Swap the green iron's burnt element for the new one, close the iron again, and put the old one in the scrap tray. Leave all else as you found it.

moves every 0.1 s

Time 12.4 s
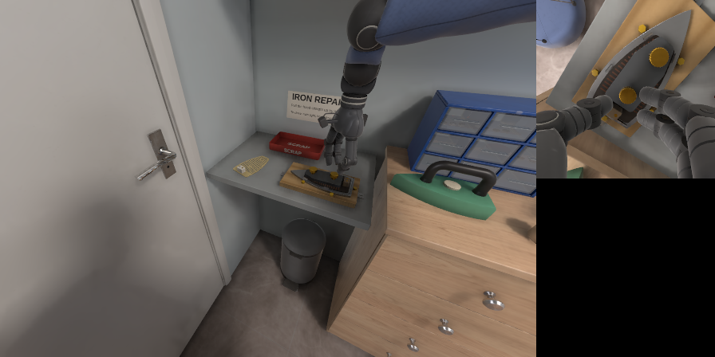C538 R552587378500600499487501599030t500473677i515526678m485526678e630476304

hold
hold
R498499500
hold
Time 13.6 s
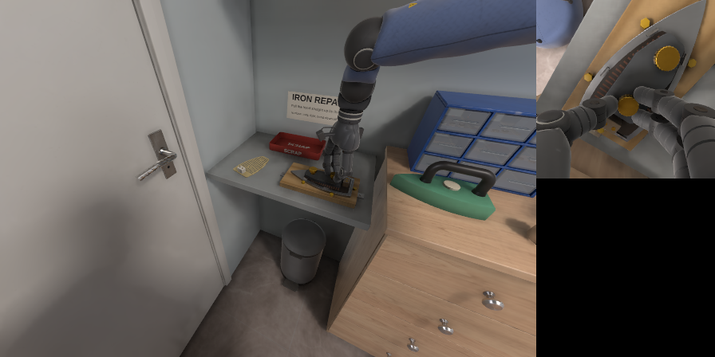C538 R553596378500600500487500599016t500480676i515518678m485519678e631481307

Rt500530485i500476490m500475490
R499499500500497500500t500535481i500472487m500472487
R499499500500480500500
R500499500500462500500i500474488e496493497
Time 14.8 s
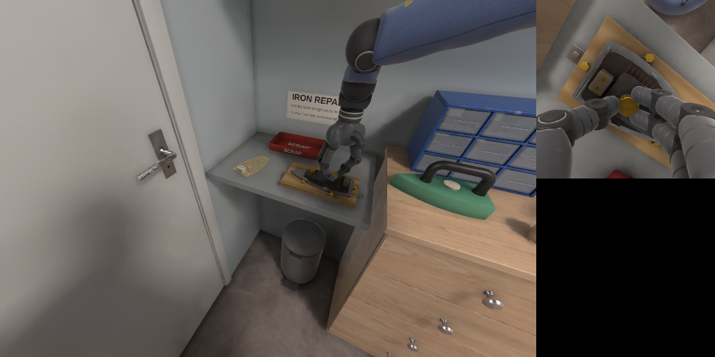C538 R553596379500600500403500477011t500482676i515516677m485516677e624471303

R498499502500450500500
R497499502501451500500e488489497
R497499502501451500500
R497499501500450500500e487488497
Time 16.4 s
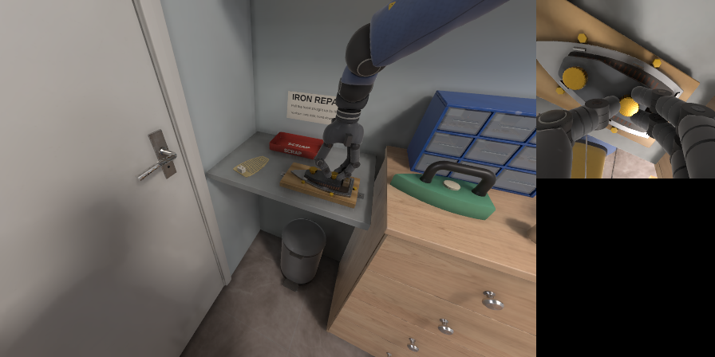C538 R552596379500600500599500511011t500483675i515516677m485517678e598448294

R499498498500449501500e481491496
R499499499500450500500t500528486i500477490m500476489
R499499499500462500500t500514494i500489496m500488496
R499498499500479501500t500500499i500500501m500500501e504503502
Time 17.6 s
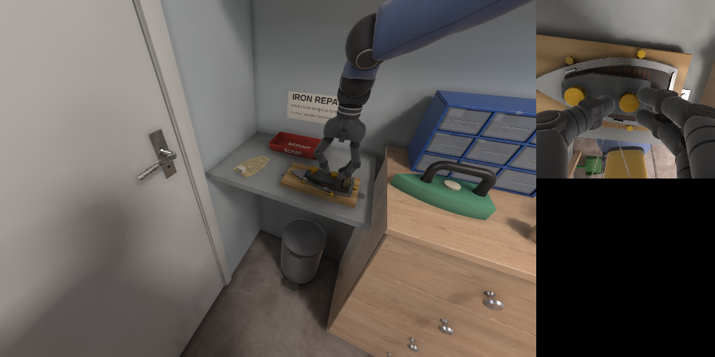C538 R552593379500600500589500454026t500475676i515523678m485524678e612458297

R500498501500549500500
R499499500500549499500e513515508
R500499500500550499500
R499499500500550499500e511514507
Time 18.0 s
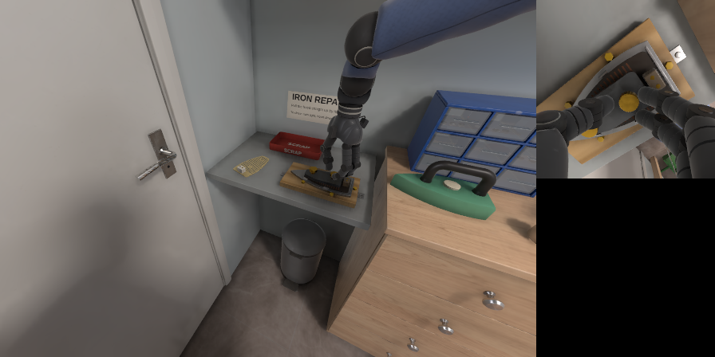C538 R552593380500600500533500406027t500474677i515524678m485524678e618464300

R500499500500549500500
R500499500500549500500e512513506
R501499499500549500500
R500499499500549499500
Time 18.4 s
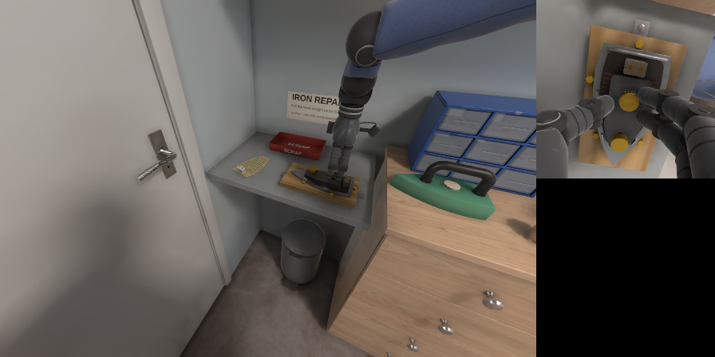C538 R553593380499600500469500405027t500474677i515524678m485524678e623469302

R500499499500550499500e509514506
R499499499500550500500
R500499498500549500500e509513505
R500499498500549500500
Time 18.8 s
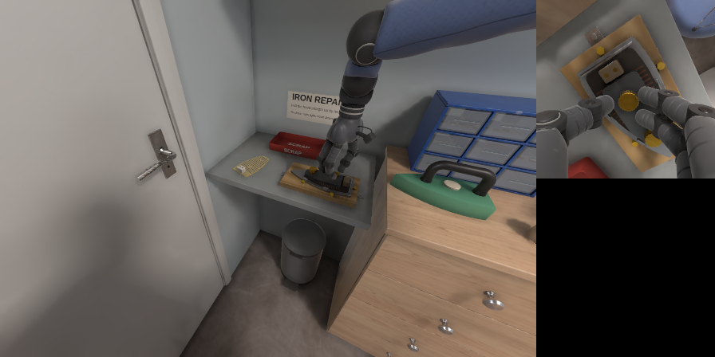C538 R553593380500600500408500460027t500474677i515524678m485524678e627475304

R499498498500549499500e507512505
R499499498500548499500
R498499498500547500500e507512505
R498499498500547500500
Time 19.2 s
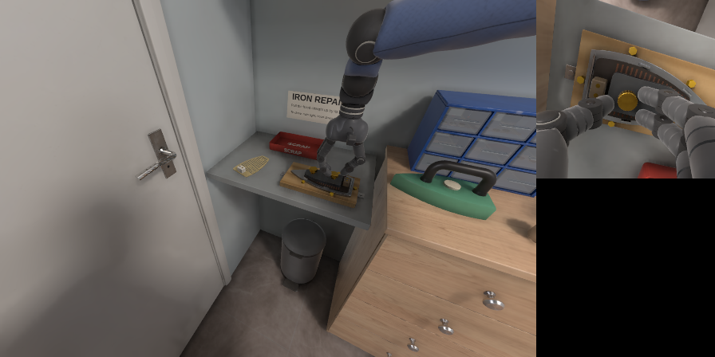C538 R553593379500600500405500531027t500474677i515524678m485524678e630479306

R498500498500547500500e506512505
R498502498500548500500
R498502498500547500500t500504500i500497500m500497500
R498504498500547500500t500505500i500495500m500496500e505513507
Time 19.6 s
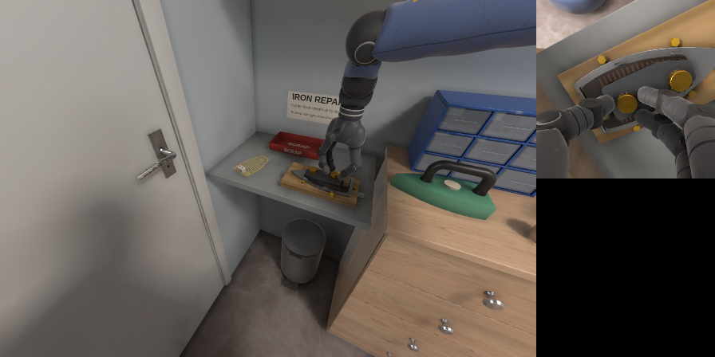C538 R553594378500600500448500586024t500476677i515523678m485523678e633485308

R497504499500547500500t500505500e504511506
R497502499500535500500t500505500i500495500m500496500
R499501499500516500500t500501500i500495500m500496500
Ri500495500m500496500
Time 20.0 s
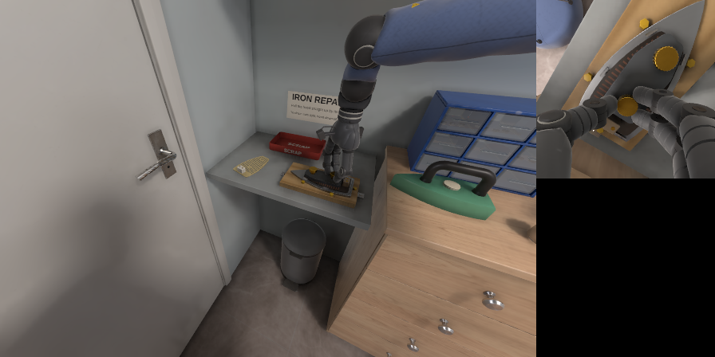C538 R553596378500600500487500599017t500479677i515518678m485519678e634488310

Rt500502499i500499500m500501500
Rt500517493i500490495m500490496
R499499499500487500500t500528487i500481491m500481492
R500499500500468500500t500530485i500479490m500479491e497495498
R500498500500456500500t500525488i500482493m500482493
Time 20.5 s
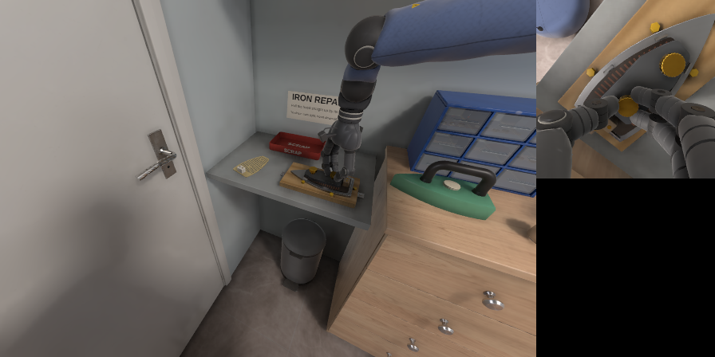C538 R553596378500600500473500596012t500481676i515516677m485517677e634487309

R500498501500453500500t500524489i500484493m500484493e495491497
R500498501500452500500t500523490i500484494m500484494
R500498502501453500500t500522490i500485494m500485494e495491497
R499498502500453500500
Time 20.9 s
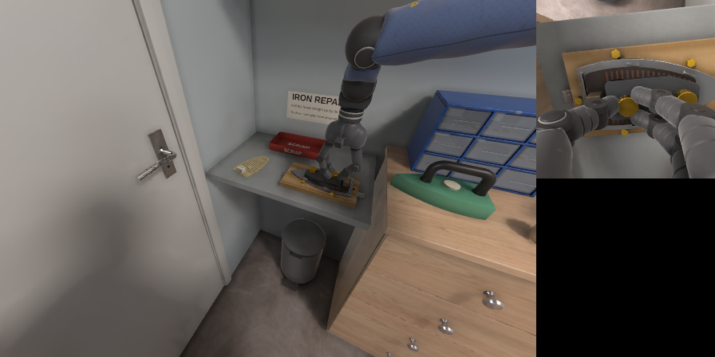C538 R553596379500600500413500549012t500481676i515516677m485517677e632483307

R499498502500452500500t500521490i500485494e493490498
R499498502500451500500m500486494
R498498502501451500500i500486494e493489496
R498498502501451500500t500521491
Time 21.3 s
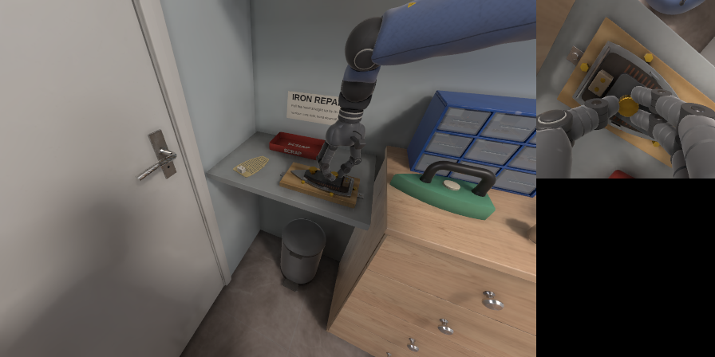C538 R553596379500600499401500488012t500482676i515516677m485517677e629478306

R498498502500450500500e491489497
R497498502500450500500t500520491
R497498502501451500500e490489497
R496498502501450500500
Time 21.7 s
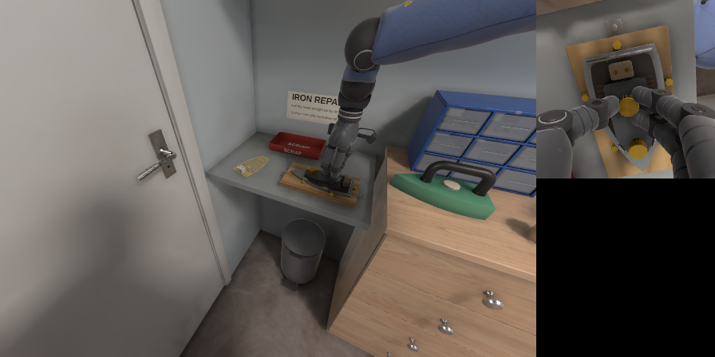C538 R553596380500600500435500424012t500482676i515516677m485517677e625473304

R496498501500450500500e489489497
R496498501500451500500e489488496
R496498501500451500500e489488496
R496498500500450501500e490488496
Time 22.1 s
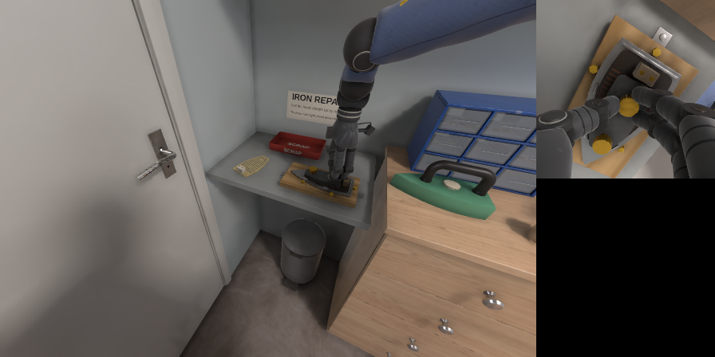C538 R552595380500600499513499401012t500482676i515517677m485518677e620467302

R496498499501450501500e490488495
R496498499501451500500e489488495
R496498499500451500500e488489496
R497498499500450500500e488489496
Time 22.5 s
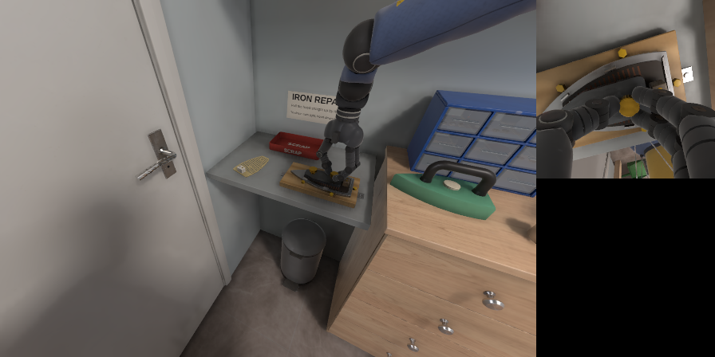C538 R552596380500600500576500435012t500483676i515517677m485518677e614461300

R497498498500450501500
R498498498500451501500e488489494
R498498498500451501500
R498498498501451500500
